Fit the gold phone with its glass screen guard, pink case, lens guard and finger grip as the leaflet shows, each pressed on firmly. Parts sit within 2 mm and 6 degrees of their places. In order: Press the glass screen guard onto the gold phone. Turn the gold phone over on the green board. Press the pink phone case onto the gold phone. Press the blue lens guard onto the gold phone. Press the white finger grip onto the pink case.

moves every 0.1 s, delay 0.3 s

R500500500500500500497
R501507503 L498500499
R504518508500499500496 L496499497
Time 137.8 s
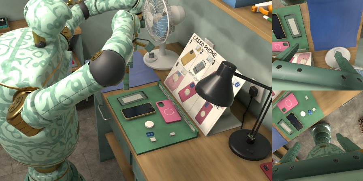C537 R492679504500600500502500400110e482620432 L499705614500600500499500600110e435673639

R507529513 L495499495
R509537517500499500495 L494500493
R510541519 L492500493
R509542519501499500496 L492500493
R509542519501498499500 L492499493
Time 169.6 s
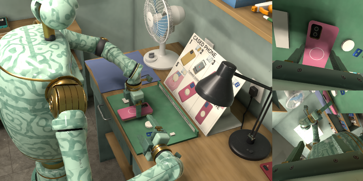C537 R508720485464500593464592486084e461727407 L499755546503600497538496408073e459707610

L499505500
L499506500
L499508500
L499510500
L499511500
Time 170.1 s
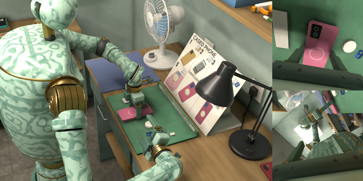C537 R508720485464500593464592486084e461727407 L499756546502600500538499407073e460706608

L499512500
hold
hold
hold
L499507500
L499502500
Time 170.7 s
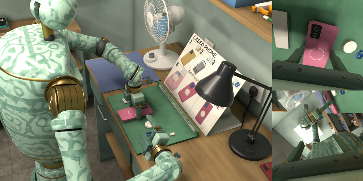C537 R508720485464500593464592486084e461727407 L499756546502600500538499407073e460706608

L499501500
L499500500500500500511
hold
hold
L500499500499500500500
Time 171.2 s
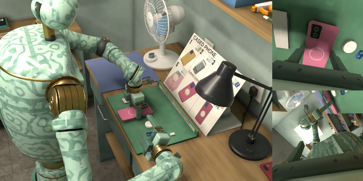C537 R508720485464500593464592486084e461727407 L499756546502600500538499407073e460706608

L500498499
L500491499
L502483496
L509482483500502500500e515490485
L517484469500505501472e522492469
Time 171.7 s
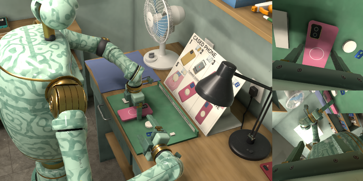C537 R508720485464500593464592486084e461727407 L499756546502600500538499407084e460706608

L522490460500506501500
L524497458500506500460
L524500457500507500473
L522501459500506500482
L517505469500504499500
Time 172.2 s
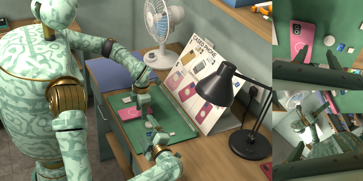C537 R508720485464500593464592486084e461727407 L507748532500600500531500405044e469701597

L511509480500503499500
L505507491
hold
hold
hold
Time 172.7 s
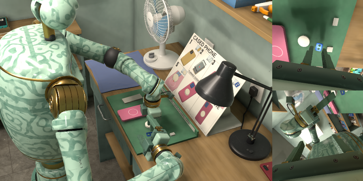C537 R508720485464500593464592486084e461727407 L516751515499600500523501403026e475700575

L497503499
L495507497
L494508496
L494509496500501500500
L496511498
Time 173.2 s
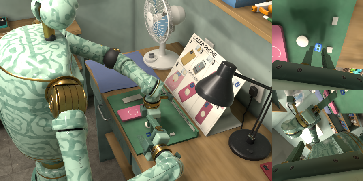C537 R508720485464500593464592486084e461727407 L515752514500600500523500403026e474701574

L498513500
L499509500
L499505500
L500502500
L500502500
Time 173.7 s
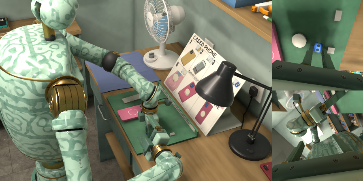C537 R508720485464500593464592486084e461727407 L513758513500600500522500402026e473704573

hold
hold
L500502501500499500497
hold
L500502500500500500497
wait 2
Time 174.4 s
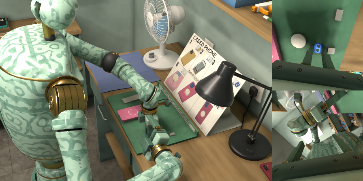C537 R508720485464500593464592486084e461727407 L513759513500600500522500403023e472705573

hold
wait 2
L500495501
L499486502
L498477511500499500500
L497474522500498500500e502490523
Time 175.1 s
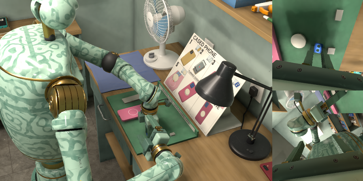C537 R508720485464500593464592486084e461727407 L513759513500600500522500403022e472705573

L495481534500497500500
L494491542500495500500
L493498545500494500500
L493500545500495500500
L493500546501495500500
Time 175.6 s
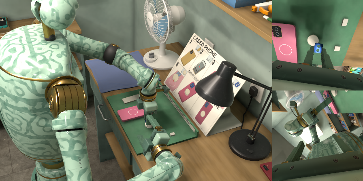C537 R508720485464500593464592486084e461727407 L512748524501600499526499403022e473701584

L493500544501495500500
L494500537500496500500e483502527
L495500527500497501500e487502519
L497500515501498501500e494500510
hold
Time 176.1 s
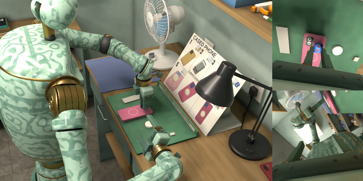C537 R508720485464500593464592486084e461727407 L508748549502600500535499406022e465701605

hold
hold
L500503501500500501500
L500508501
L500511500500501501500
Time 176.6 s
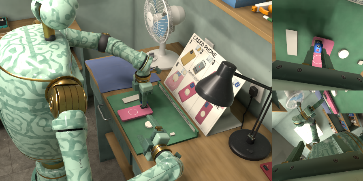C537 R508720485464500593464592486084e461727407 L508748554501600500537500407022e462701610

L499512500
L499510500
L500505500
L500501500
hold
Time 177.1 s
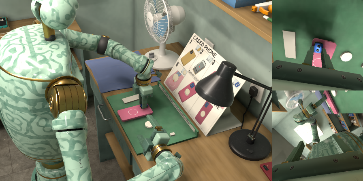C537 R508720485464500593464592486084e461727407 L508753554499600500536500407022e461704609

hold
L499500500500500500507
hold
hold
hold
L500498500
